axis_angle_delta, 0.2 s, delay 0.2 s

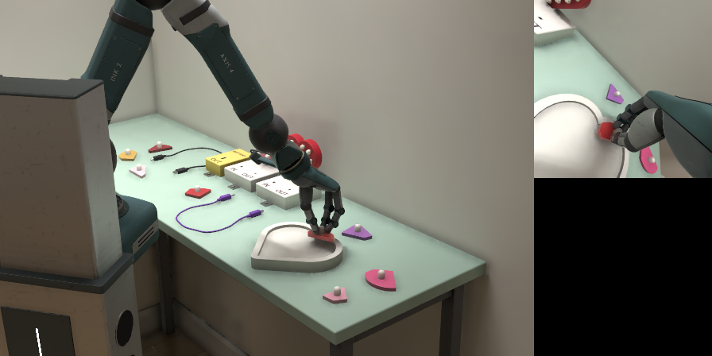R 288 -385 59, -15 -6 -99, 67 -74 -5, 7, tips 15 36 124, 24 56 126, 7 58 126. Base. Camera -1164 -742 775, 88 28 -38, 29 -96 -3

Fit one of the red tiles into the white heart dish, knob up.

position: 0.1 0.0 -0.2; rotation: -0.05 0.58 0.81 1.2; gripper: 0.0; thumb: 0.0 0.3 -0.1; index: 0.0 -0.2 -0.1; middle: 0.0 -0.1 -0.1
base: 0.0 0.0 0.0
